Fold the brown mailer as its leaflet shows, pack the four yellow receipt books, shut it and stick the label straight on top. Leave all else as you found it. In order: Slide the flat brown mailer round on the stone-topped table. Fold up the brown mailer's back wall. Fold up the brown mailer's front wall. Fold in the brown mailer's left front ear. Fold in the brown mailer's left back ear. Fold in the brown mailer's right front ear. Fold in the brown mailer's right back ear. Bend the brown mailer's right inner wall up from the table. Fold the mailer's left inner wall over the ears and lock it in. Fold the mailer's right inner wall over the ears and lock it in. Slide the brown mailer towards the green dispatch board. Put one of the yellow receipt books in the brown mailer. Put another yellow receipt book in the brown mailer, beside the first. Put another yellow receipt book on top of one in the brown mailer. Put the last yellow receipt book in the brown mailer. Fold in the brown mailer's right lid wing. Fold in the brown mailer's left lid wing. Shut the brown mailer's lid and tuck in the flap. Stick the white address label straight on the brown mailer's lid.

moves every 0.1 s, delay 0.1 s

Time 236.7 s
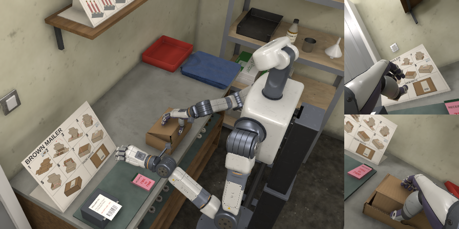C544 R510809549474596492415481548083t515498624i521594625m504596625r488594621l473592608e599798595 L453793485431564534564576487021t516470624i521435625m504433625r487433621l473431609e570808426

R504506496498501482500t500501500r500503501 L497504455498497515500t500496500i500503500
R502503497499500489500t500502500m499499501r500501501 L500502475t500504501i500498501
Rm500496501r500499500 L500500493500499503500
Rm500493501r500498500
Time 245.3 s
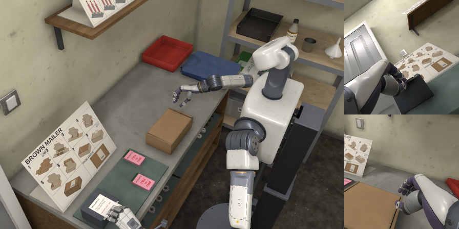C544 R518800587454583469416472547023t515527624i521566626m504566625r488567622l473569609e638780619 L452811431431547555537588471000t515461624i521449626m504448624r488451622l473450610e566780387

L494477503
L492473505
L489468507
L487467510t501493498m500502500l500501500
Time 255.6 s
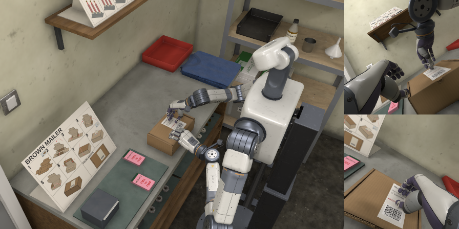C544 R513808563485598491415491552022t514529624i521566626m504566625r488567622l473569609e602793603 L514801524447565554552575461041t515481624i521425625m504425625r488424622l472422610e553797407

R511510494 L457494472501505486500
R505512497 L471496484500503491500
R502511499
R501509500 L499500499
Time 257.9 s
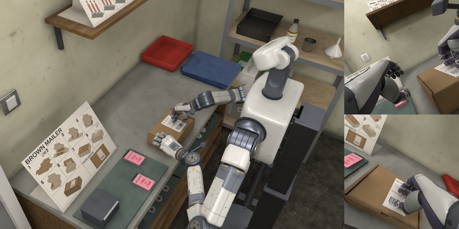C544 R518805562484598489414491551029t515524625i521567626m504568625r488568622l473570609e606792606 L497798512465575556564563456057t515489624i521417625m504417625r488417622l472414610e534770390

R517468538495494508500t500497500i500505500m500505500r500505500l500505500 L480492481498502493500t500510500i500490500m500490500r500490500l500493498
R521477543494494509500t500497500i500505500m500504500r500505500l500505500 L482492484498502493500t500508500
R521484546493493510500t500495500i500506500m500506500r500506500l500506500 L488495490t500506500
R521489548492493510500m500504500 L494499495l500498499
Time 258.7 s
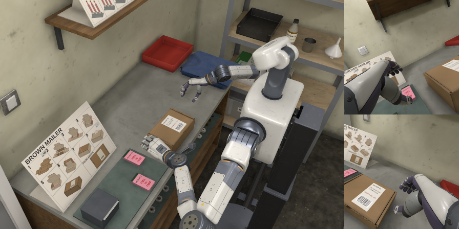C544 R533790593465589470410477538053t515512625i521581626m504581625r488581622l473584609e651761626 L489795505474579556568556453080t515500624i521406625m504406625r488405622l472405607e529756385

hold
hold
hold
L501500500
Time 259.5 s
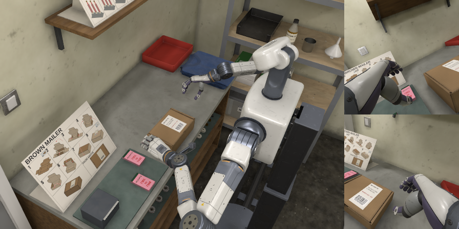C544 R533790595464588469410476538055t515512625i521581626m504582625r488582622l473584609e652760626 L489795505474579556568556453080t515500624i521406625m504406625r488405622l472405607e529756385

hold
hold
hold
hold
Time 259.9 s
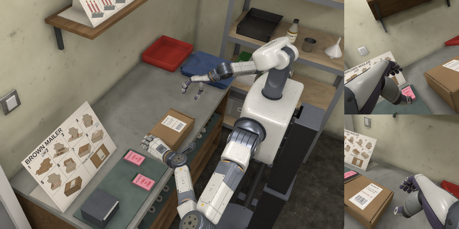C544 R533790595464588469410476538055t515512625i521581626m504582625r488582622l473584609e652760626 L489795505474579556568556453080t515500624i521406625m504406625r488405622l472405607e529756385

hold
hold
hold
hold
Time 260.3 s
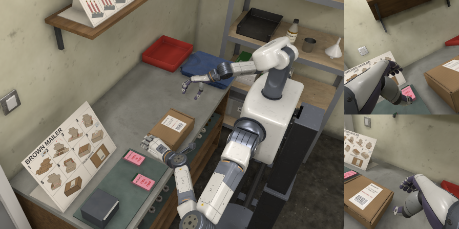C544 R533790595464588469410476538055t515512625i521581626m504582625r488582622l473584609e652760626 L489795505474579556568556453080t515500624i521406625m504406625r488405622l472405607e529756385

done
